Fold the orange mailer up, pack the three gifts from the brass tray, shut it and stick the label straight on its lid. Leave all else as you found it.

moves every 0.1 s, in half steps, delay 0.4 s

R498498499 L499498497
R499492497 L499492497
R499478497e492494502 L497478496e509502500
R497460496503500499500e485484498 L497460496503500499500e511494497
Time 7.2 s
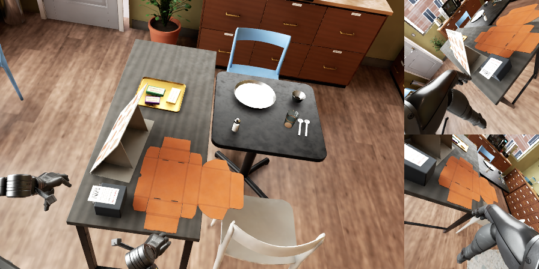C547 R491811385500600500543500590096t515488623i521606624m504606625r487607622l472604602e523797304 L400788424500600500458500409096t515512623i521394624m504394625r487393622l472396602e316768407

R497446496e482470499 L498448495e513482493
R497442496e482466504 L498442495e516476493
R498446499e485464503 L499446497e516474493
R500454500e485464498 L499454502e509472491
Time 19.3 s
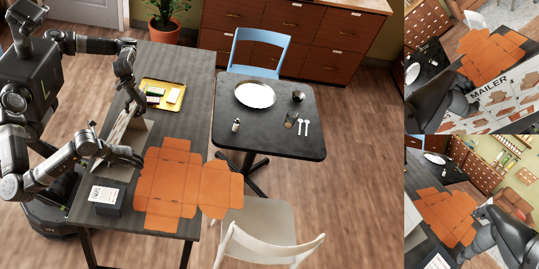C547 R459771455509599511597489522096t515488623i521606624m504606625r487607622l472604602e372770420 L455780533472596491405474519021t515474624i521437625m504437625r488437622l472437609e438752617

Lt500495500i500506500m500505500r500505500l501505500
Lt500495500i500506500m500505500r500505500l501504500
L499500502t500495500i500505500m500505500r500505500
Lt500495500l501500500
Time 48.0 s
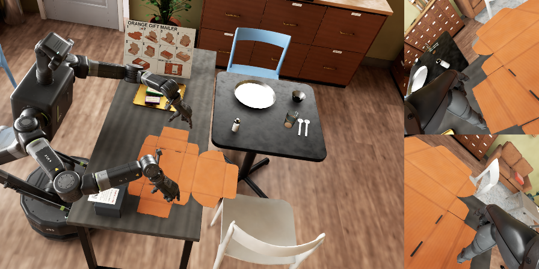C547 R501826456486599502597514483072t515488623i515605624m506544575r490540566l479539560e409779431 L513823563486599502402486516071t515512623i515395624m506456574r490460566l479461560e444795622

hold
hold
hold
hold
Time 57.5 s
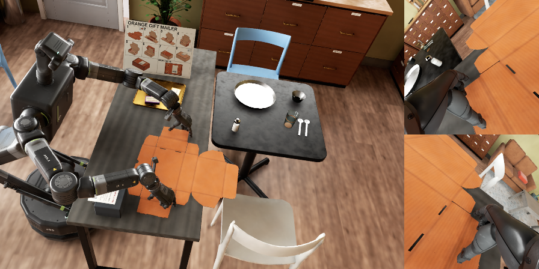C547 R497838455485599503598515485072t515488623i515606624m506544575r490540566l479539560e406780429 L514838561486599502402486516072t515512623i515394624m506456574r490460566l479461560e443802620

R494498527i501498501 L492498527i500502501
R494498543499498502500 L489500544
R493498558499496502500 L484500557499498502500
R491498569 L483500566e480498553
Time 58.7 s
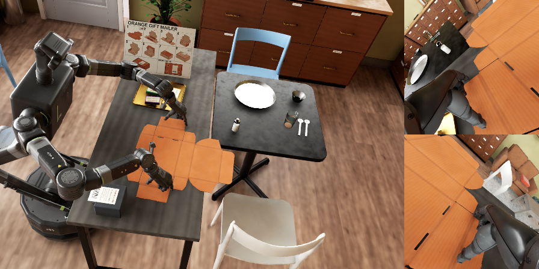C547 R493838477485599501598515487072t515488623i515605624m506544575r490540566l479539560e411779433 L506838583487599502402487513072t515512623i515394624m506456574r490460566l479461560e434804641

R435498505 L434498507
R438500504 L437500506501500503500
R446500506 L444500505i501502500
R461500504 L459500504
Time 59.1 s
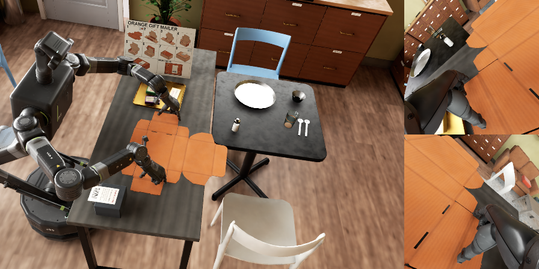C547 R482838485485599501598515489072t515488623i516606624m506544575r490540566l479539560e407779430 L494838590487599501401487511072t515512623i515393623m506456574r490460566l479461560e425805652

R475498500i500498501 L476498502
R493494496 L494496499
R504488493i499498500 L508488498i500497499
R513470493i499499500e503482502 L515472490e521486487
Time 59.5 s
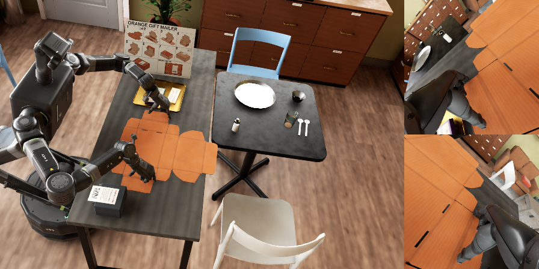C547 R470838486485599501598515489072t515488623i516606624m506544575r490540566l479539560e402779426 L482838591487599501401487511071t515512623i515396624m506456574r490460566l479461560e420805658

R514456496i499501500e505476503 L515456486i500494498
R508466498i500502500 L509464489
R503486499 Li500497499
hold
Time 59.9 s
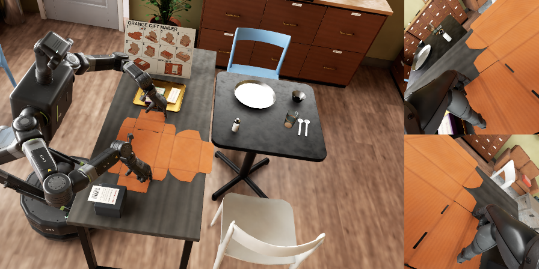C547 R469836485484599501598516489071t515488623i516603624m506544575r490540566l479539560e402778425 L481837591486599502402486511069t515512623i515399625m506456574r490460566l479461560e422804657

Ri500501500 L497498501
hold
hold
hold
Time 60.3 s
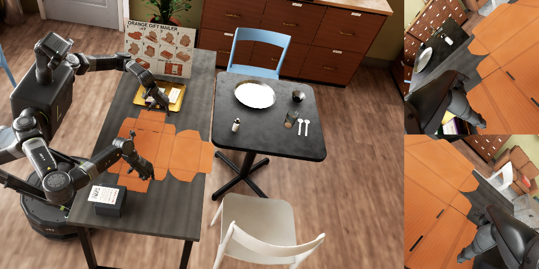C547 R471831484484599501598516489071t515488623i515605624m506544575r490540566l479539560e402776426 L483831589486599501402486511071t515512623i515396624m506456574r490460566l479461560e424803655

R499498502
hold
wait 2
R511498504t500505501i499495501 L495482493501506498500t500496501i500505501
R527498508501500498500t500510501i499489501 L489466482502514497500
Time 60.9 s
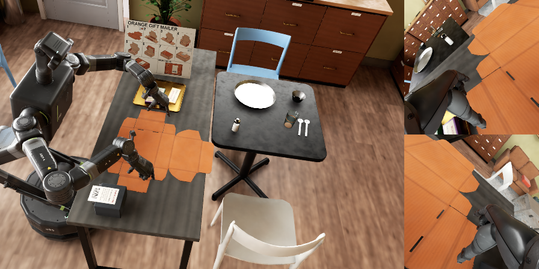C547 R471831485484599501598516489071t515488623i515604624m506544575r490540566l479539560e403776426 L483831590486599501402486511071t515512623i515395624m506456574r490460566l479461560e424803656

R548496513t500511501i500488501 L475462463502532492500t500495501i500505501
R565496516499500497500t500511499i500492499 L462470444501550489500t500494501i500501500
R573496518t500511494i500492491 L457480437502558488500t500495500
R576496520499500497500t500512487i500489485e545496546 L457486437503560486500
R574494519500500496500t501512484i501489483 L458492440505560487500
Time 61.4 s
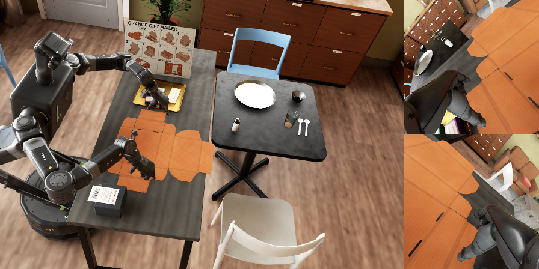C547 R474831486485599502598515489063t515493624i515598626m506544575r490540566l479539560e404776427 L482828588487599503402487515065t515509624i515401626m506456574r490460566l479461560e425802655

R574492519t501508493i500498498 L458492440505560487500
R575496517500500496500t500509497i501492496m500500497r500500498l500501498 L458492440502560488500i500494498
R577496518t499500499i500499499m500500499r499500500l500500499 L458492440502560488500t500495501i500497499m500500499r500500499l500500499
R574496519t500505498i502493495m500500498r500500499l500500498 L458494440502558488500t500500501i500493498m499500500r499500500l500501500
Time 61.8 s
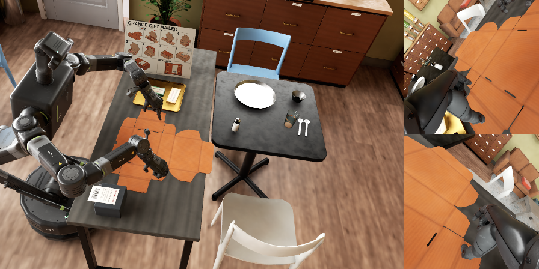C547 R491831489486599501598514489037t515510616i515581615m506544575r490540566l479539560e416776438 L473824575500600508417495556056t515503624i515407627m506456574r490460566l479461560e427802653

R574494519500500496500t500509497i501492497m500500497r500500497l501500497 L458494440502558488500t500501500i500497498r499500500
R573494518t501513495i502489494 L457492442502558488500i500496498m500500501e519496474
R565496516497500496500t500495498i499506499m500500502r500500502l500500502 L461492446504552489500
R548496513r500500502l500500502 L471494458502538492500r501500500l500499500
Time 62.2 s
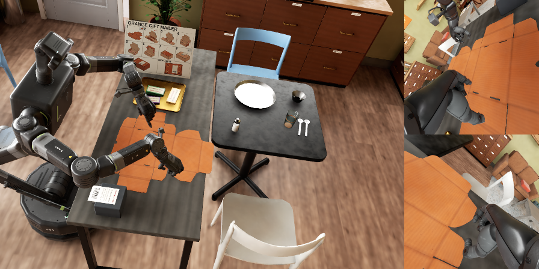C547 R505830492487599502599513489026t516518610i516575610m506544573r490540565l478539559e423777447 L466823564512599509444499583056t515502624i515406627m506456574r490460566l479461560e429802650

R530496508499500497500r500500502 L481496473500526496500
R512496502t500496500r500500501l500500501 L491496488499512497500t500497501i499494499
Lt500489501i499502500m500500498r500499498l501500498
Lt500481501i500511501m500500497r500500497l501500497
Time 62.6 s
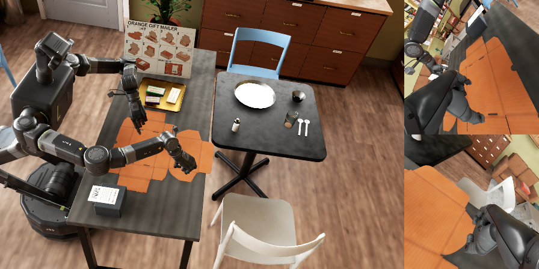C547 R522830496488599501599512490019t516523606i517571606m506544572r490540564l479539558e432778466 L457822550524597504485500599056t515503624i516407627m506457575r489460566l478461560e433802643

R498498499 Lt501479500i501518502m500500497
Lt500509499i500495498m500500501r500500502l500500502
Lr500500502l500500502
hold
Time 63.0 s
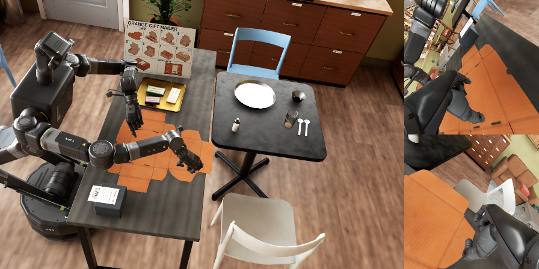C547 R525829497489599501599511490030t516516607i516578607m506544574r490540566l478539559e432778468 L456821548526597501493500600051t515497625i515406627m506456574r490460565l479461559e434802642

hold
R497496498
hold
hold
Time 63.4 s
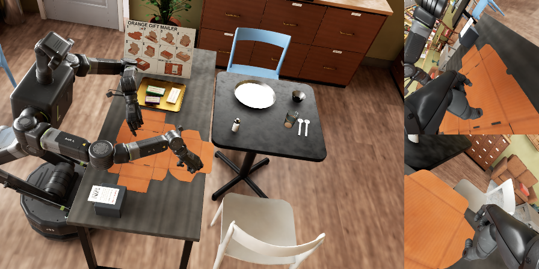C547 R525830497489599501599511490030t516516607i516578607m506544574r490540566l478539559e432778468 L456821548526597501493500600052t515499625i515406626m506457574r490460566l479461559e434802642

hold
R503512499 L501518498
R509528496 L505542498
R514552496 L513572498
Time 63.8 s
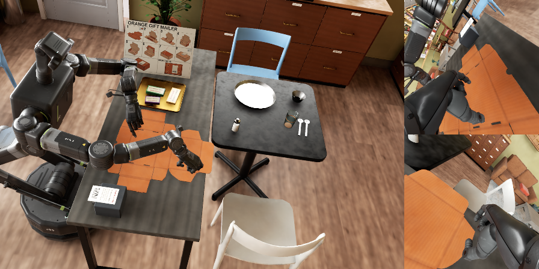C547 R525829497489599501599511490030t516516607i516578607m506544574r490540566l478539559e432778468 L456821548526597501493500600057t515503624i515404625m506456574r490460566l479461559e434802642

R515560497 L515584497
R507548499 L508568498
R500522500 L501540498
R497504498 L498524499
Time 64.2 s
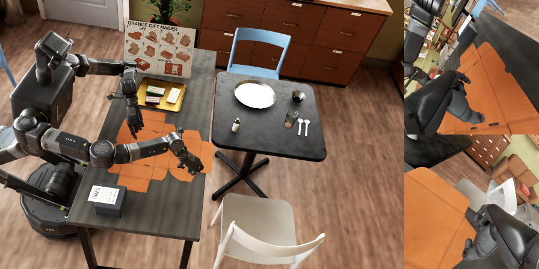C547 R527835496489599501599511490030t516516607i516578607m506544574r490540566l478539559e433781471 L458830548526597502493500600057t515503624i515404625m506456574r490460566l479461559e432806643

L497528501
hold
L501528503t503497501i502498500
L503528504i503498500
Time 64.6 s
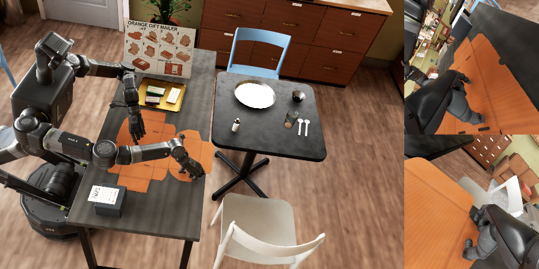C547 R528842496490599501599511490030t516516607i516578607m506544574r490540566l478539559e434785474 L459839547526596501493501600059t514504624i514404625m506456574r490460566l479461559e429811643

Lt504496501i503497500
Lt505495501i504497500
Li504496500
R503498499
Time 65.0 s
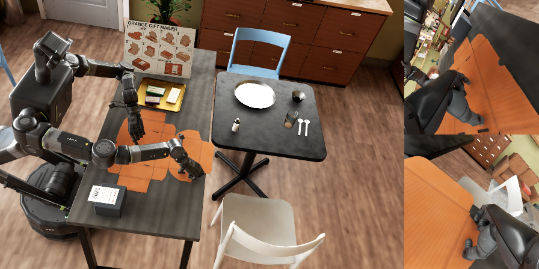C547 R528842496490599501599510490030t516516607i516578607m506544574r490540566l478539559e434785475 L459839547527596501493501600059t512505624i513405625m506456574r490460566l479461559e429811643

R504498500 Lt505494501i504496500
R504498500
Lt506494501i504496500
Lt506494502
Lt506493502
R497500498
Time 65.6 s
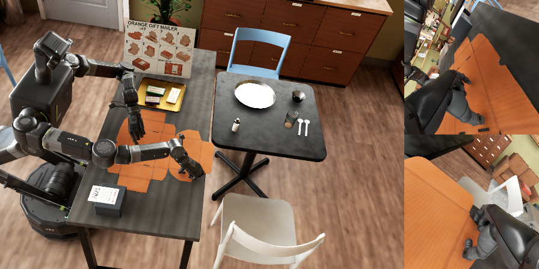C547 R528842496490599501599510490030t516516607i516578607m506544574r490540566l478539559e434785476 L459839547527596501493501600059t514505624i514405625m506456574r490460566l479461559e429811643

R488502500e494492474 Li503496499
R483504502 Lt504495501i502497500
R486502501 Lt502493501i501504501m500500499
R491502500i500496500 Lt501492501i500506501m500500497r500500497l500500497
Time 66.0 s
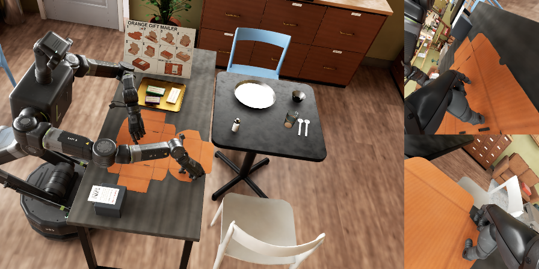C547 R528842496490599501599510490030t516516607i516578607m506544574r490540566l478539559e434785476 L459838547528596501493501600059t514504624i515404626m506456574r490460566l479461559e429811643

R494498499i501494500 Lt501491501i500507500
R494492499i501492500 Lt501489502i501507501m500500497
R496482500i501490499 Lt502490502i502506501m500500497r500500497l501499498
R495474502499500497500i501489499 Lt502491501i502504501m500500497l501499498
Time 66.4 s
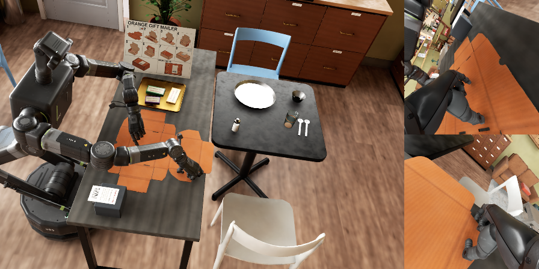C547 R526842497490600501599510490033t516516607i515584608m506544574r490540566l478539559e433784471 L459839547527596501493501600059t514505624i514405626m506456573r490460565l479461559e429811643

R491468504499500490500i502488498 Lt502492501i502503501m500500497l500499498
R486466504500500484500i502488498 Lr499499499
R482462504498500478500i502486497 Lt502493501i502502500
R475462504498498476500i502485496 Lt502494501i502501500m500500501l500500501
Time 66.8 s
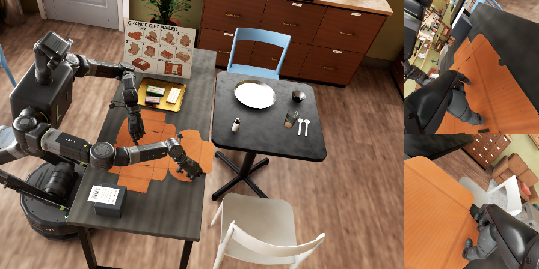C547 R526840496490600501599510489032t516516607i515583609m506544574r490540566l478539559e433783470 L459839546527596501493501600059t513506624i513406626m506456569r491460562l479460556e429811643

R471462507497498473500 Li501500500m500500502r500500501
R465460510499498469500i503484495 Lt502495501m500500503r500500502l501501502
R456462512498498467500i503483495e470486444 Li501499500r500500502l501501502
R449468513497498469500i503482494 Lm500500502r500500502
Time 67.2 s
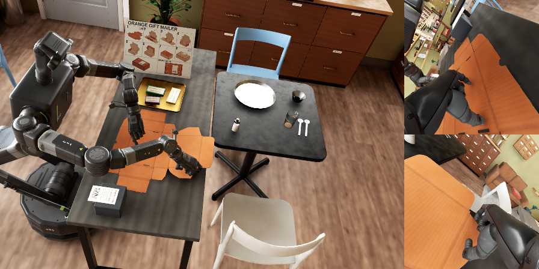C547 R524832496506600499599494489032t516516607i515583609m506544574r490540566l478539559e429779458 L459839546527596500493502600060t513506623i514406625m506456567r490459560l478459554e429811643

R447472514495498468500i503481494 Lm500500502r500500502l500500502
R451480514498496471500
R463492513499496481500i503484495 Lm500500502
R484498512 Lr500500501
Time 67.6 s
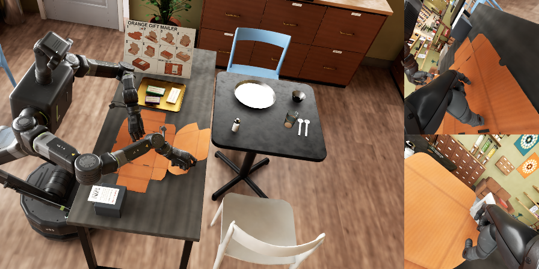C547 R519824496526596497596474488032t516516607i515582608m506544574r490540566l478539559e424777449 L459839546527596500493502600060t513506623i514406625m506456570r490459562l479460556e429811643

R514494508499498506500 Lt503496501
R544506507501498519500i502487497
R573534504501498531500i500495500e540488559
R584556497504498539500i498509504
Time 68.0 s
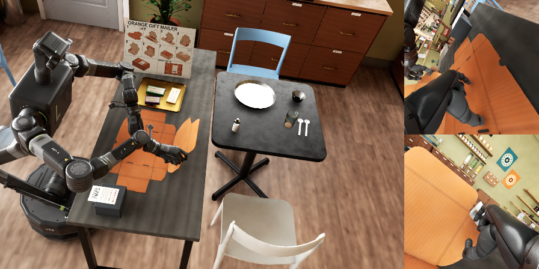C547 R511817497544590495589456489029t516516607i516576606m506544574r490540566l478539559e418778441 L458839546527596500493501600060t512506623i513406625m506456573r490460564l478460558e429811643

R574572495503500543500i498512504 Ll500501501
R552578497503500543500i498511503
R526574499503500540500
R504564500504500537500
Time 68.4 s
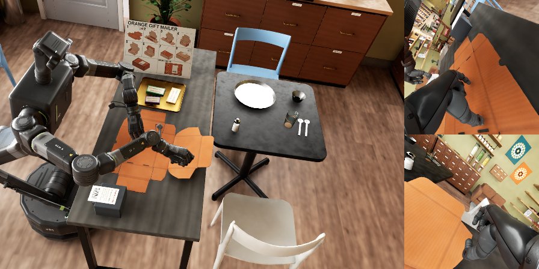C547 R521822497529596497595470490023t516516607i518565604m506544574r490540566l478539559e423776447 L458839547527596501493501600060t512506623i513405625m506456573r490460565l478460558e429811643

R483534502502500524500
R469506501501500514500
R466474499
R472460500
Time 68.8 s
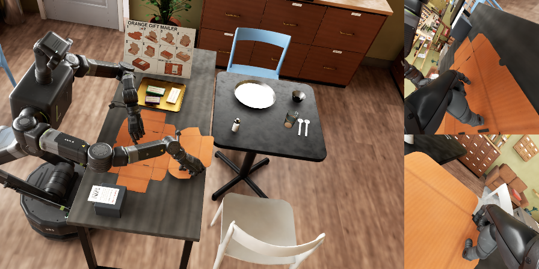C547 R529837497499600500599501489030t516516607i516578608m506544574r490540566l478539559e432781467 L459839547527596501493501600060t512506623i514405625m506456573r490460565l478461559e429811643

R485470503i500498499
R493492501
Ri500496499
Ri501496499
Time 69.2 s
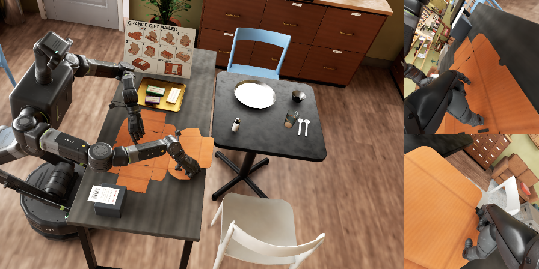C547 R522835497490600501599510489031t516516607i516580608m506544574r490540566l478539559e432780465 L459839547527596501493501600060t513506623i514405625m506456573r490460565l478461559e429811643

Ri501495498m501499500
R497498501t501503500i501494499
R487482499500502500500t501505500e495482484
R476464498m500500499e491472472
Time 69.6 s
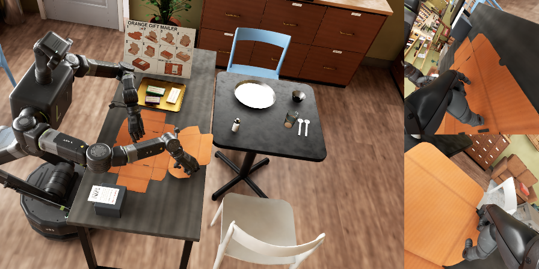C547 R522834497490599501599510489031t516516607i516580608m506544575r490540566l478539559e431779465 L459839547527596501493501600060t513506623i514405625m506456573r490460565l478461559e429811643

R471460498t500504500i500499500
R474462501
R474466501
R474468501i500498500
